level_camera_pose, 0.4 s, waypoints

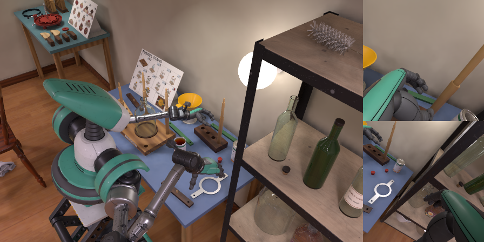R 89 922 726, 0 100 0, 79 0 61, 96, tips 15 -12 123, 21 106 124, 4 106 125, -13 107 122, -28 104 102. L 169 1144 1300, 80 50 -32, -39 3 -92, 38, tips 15 -20 124, 23 -73 126, 6 -73 126, -10 -40 66, -21 -39 60. Base. Camera 2045, 0 66 75, 100 -1 0
R522730432500600500579500561096t500500500i500500500m500500500r500500500l500500500 L542786575580550468461503408038t500500500i500500500m500500500r500500500l500500500 B500500500

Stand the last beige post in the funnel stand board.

R522730431 L546797573581547466461501408038t501500501
